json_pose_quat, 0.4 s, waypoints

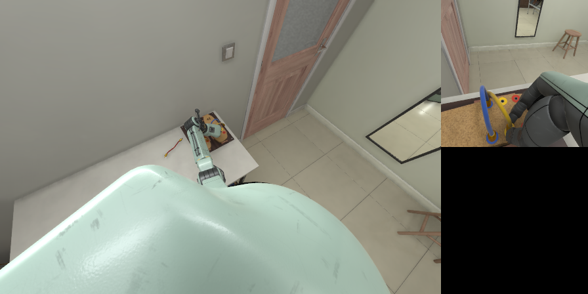R 496 495 881, 27 37 -89, 62 -77 -13, 0, tips 15 42 148, 24 68 150, 8 54 76, -14 52 67. Base. Head 43 60. Camera 78 46 1721, 37 34 -87, 68 -74 0
{"arm": {"position": [0.496, 0.495, 0.881], "rotation": [0.136, -0.921, -0.310, -0.191], "gripper": 0.000, "thumb": [0.015, 0.042, 0.148], "index": [0.024, 0.068, 0.150], "middle": [0.008, 0.054, 0.076], "ring": [-0.014, 0.052, 0.067]}, "base": [0.000, 0.000, 0.000], "head": [0.743, 1.049]}

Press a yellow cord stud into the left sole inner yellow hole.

{"arm": {"position": [0.496, 0.494, 0.875], "thumb": [0.023, 0.062, 0.142], "index": [0.025, 0.050, 0.143]}, "base": [0.000, 0.000, -0.001]}
